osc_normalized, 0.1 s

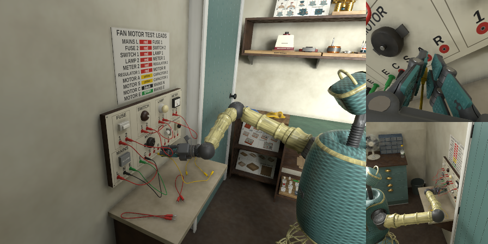R 881 -88 950, 98 -9 -16, -18 -59 -79, 11. Base. Camera 617 921 1500, 15 -93 -34, -99 -17 2

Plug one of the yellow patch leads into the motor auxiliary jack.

[0.004, -0.012, 0.002, -0.002, -0.015, -0.035, 1.00, 0.000, 0.000, 0.000]
